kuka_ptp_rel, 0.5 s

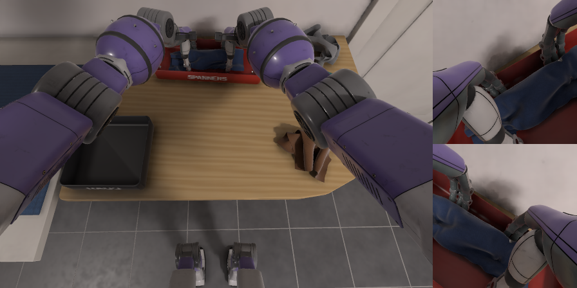R joints 75 0 -35 37 25 -44 19, 687 -34 33, -1 16 -99, 100 10 0, 76, tips 15 1 125, 21 92 125, 4 93 125, -12 93 122. L joints 77 6 -41 35 36 -42 13, 693 86 28, -2 -15 -99, -99 11 0, 78, tips 14 -1 124, 21 -92 125, 4 -96 124, -12 -93 122. Torso joints 448. Base. Head 0 66. Camera 139 0 559, 41 0 -91, 0 -100 0

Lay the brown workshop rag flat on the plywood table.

R: PTP_REL {A1 -0.36, A2 0.18, A3 -0.03, A4 0.58, A5 -0.15, A6 -0.13, A7 0.19}
L: PTP_REL {A1 -0.32, A2 0.19, A3 -0.05, A4 0.63, A5 -0.23, A6 -0.14, A7 0.35}
L: GRIP(76.4)
L: SET_thumb({thumb_x 1.1, thumb_y 0.1, thumb_z 0.0})
L: SET_middle({middle_x 0.1, middle_y 3.9, middle_z 0.1})
